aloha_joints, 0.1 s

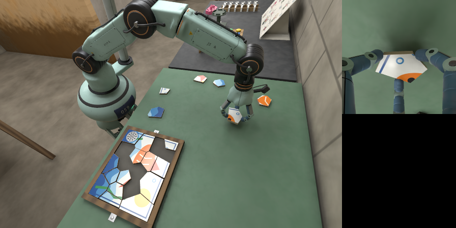R joints -15 48 61 -3 63 94, 602 166 47, -1 0 -100, 20 -98 0, 58, tips 0 -36 146, 32 19 146, -32 19 146. Torso joints 231. Base. Camera 696 -305 596, -46 46 -76, 80 58 -14
[-0.259, 0.833, 1.056, -0.044, 1.096, 1.641, 0.41, 0.000, -0.036, 0.146, 0.032, 0.019, 0.146, -0.032, 0.019, 0.146, 0.231, 0.000, 0.000, 0.000]

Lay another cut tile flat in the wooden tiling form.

[-0.194, 0.708, 1.279, -0.033, 1.023, 1.584, 0.31, 0.000, -0.029, 0.144, 0.022, 0.013, 0.143, -0.023, 0.014, 0.143, 0.231, 0.000, 0.000, 0.000]
